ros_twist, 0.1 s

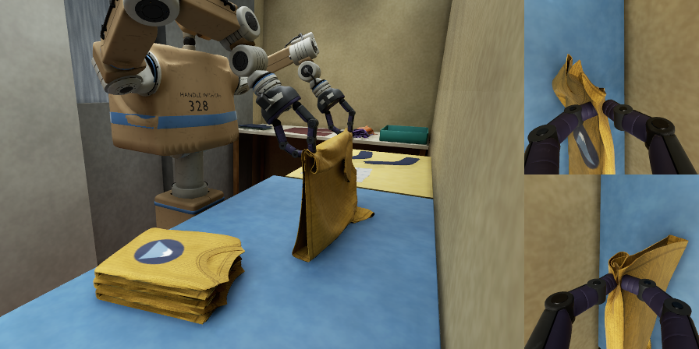R 514 -200 1054, 65 1 -76, -76 -1 -65, 1, tips 0 -2 144, 0 16 145. L 505 221 1057, 65 0 -76, 76 1 65, 0, tips 0 -2 143, 0 -18 144. Base. Camera 726 -834 1169, -44 86 -26, 89 46 2

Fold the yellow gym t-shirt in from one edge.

right_twist: {linear: {x: -0.026, y: -0.001, z: 0.013}, angular: {x: 0.00, y: 0.00, z: 0.00}}
right_gripper: {position: 0.000}
right_thumb: {thumb_x: 0.000, thumb_y: 0.000, thumb_z: 0.000}
right_index: {index_x: 0.000, index_y: 0.000, index_z: 0.000}
left_twist: {linear: {x: -0.026, y: 0.000, z: 0.013}, angular: {x: 0.00, y: 0.00, z: 0.00}}
left_gripper: {position: 0.000}
left_thumb: {thumb_x: 0.000, thumb_y: 0.000, thumb_z: 0.000}
left_index: {index_x: 0.000, index_y: 0.000, index_z: 0.000}
cmd_vel: {linear: {x: -0.180, y: 0.000}, angular: {z: 0.00}}
